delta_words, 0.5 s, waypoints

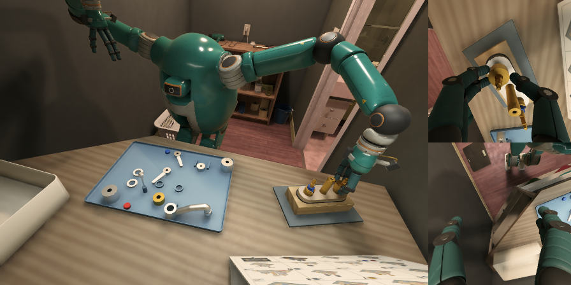R -432 235 837, 0 100 0, 83 0 -55, 126, tips 0 -75 146, 12 74 147, -12 74 147. L 424 444 378, 1 100 0, -43 0 -90, 33, tips 0 26 145, 12 -25 147, -12 -22 147. Base. Camera 545, 4 63 78, 100 -7 0

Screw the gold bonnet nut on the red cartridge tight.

R right 1 up 1 tipaway 0 L ccw 63 open 1t500498500i500502500m500500500 B500500500
